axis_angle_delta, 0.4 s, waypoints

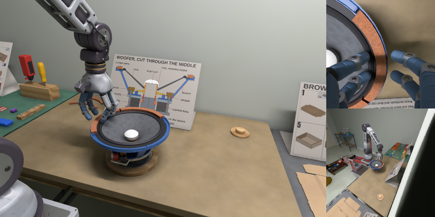R 639 -63 152, -1 3 -100, 3 100 3, 32, tips 18 -24 147, 18 24 147, -18 24 146, -18 -24 147. Base. Camera 108 -412 488, 87 22 -45, 26 -96 5

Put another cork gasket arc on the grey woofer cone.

position: 0.3 0.2 2.4; rotation: 0.01 0.00 -1.00 0.5; gripper: 3.2; thumb: 0.0 0.0 0.0; index: 0.0 0.0 0.0; middle: 0.0 0.0 0.0; ring: 0.0 0.0 0.0
base: 0.0 0.0 0.0
